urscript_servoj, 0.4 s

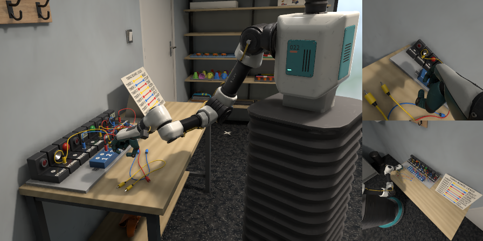R joints -2 30 99 -19 -73 66, 416 -506 811, 7 -26 -96, 55 -80 25, 11, tips 17 29 106, 17 66 108, 7 43 74, -10 40 66, -22 39 60. Torso joints 336. Base. Camera 966 359 1307, -67 -66 -34, -70 72 -3
servoj([-0.0403, 0.5214, 1.7329, -0.3268, -1.2707, 1.1439])
rq_move(226)
set_thumb([0.017, 0.029, 0.106])
set_index([0.017, 0.066, 0.108])
set_middle([0.007, 0.043, 0.074])
set_ring([-0.010, 0.040, 0.066])
set_little([-0.022, 0.039, 0.060])
set_torso([0.336])
set_base([0.000, 0.000, 0.0000])

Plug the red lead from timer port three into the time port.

servoj([-0.0504, 0.4628, 1.7928, -0.2838, -1.3046, 1.3743])
rq_move(225)
set_index([0.018, 0.066, 0.108])
set_little([-0.021, 0.039, 0.060])
set_base([0.000, 0.000, -0.0001])
